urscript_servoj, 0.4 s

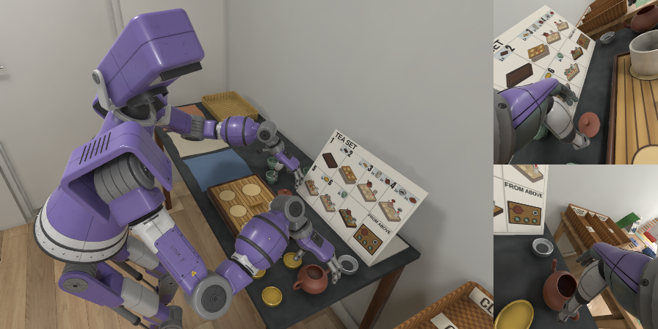R joints 52 30 -31 106 5 -98 65, 533 -237 857, 0 0 -100, 79 -61 0, 96, tips 15 -12 123, 21 106 124, 4 106 125, -13 107 122. L joints 61 36 -37 86 54 -62 -10, 579 178 833, -1 1 -100, -81 59 1, 74, tips 15 -2 124, 24 -91 125, 7 -91 125, -10 -40 66. Torso joints 440. Base. Camera 185 -762 1636, 19 79 -59, 98 -21 3
servoj([0.9011, 0.5225, -0.5360, 1.8458, 0.0884, -1.7178, 1.1388]) # right
rq_move(0) # right
set_thumb([0.015, -0.012, 0.123]) # right
set_index([0.021, 0.106, 0.124]) # right
set_middle([0.004, 0.106, 0.125]) # right
set_ring([-0.013, 0.107, 0.122]) # right
servoj([1.0710, 0.6204, -0.6426, 1.4979, 0.9360, -1.0899, -0.1798]) # left
rq_move(58) # left
set_thumb([0.015, -0.002, 0.124]) # left
set_index([0.024, -0.091, 0.125]) # left
set_middle([0.007, -0.091, 0.125]) # left
set_ring([-0.010, -0.040, 0.066]) # left
set_torso([0.440])
set_base([0.000, 0.000, 0.0000])

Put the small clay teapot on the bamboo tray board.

servoj([0.8935, 0.5217, -0.5381, 1.8388, 0.0827, -1.7039, 1.1424]) # right
servoj([1.0642, 0.6166, -0.6444, 1.4873, 0.9309, -1.0765, -0.1866]) # left
rq_move(60) # left
set_thumb([0.015, -0.004, 0.124]) # left
set_index([0.024, -0.090, 0.125]) # left
set_middle([0.007, -0.090, 0.125]) # left
set_base([0.000, 0.000, 0.0002])
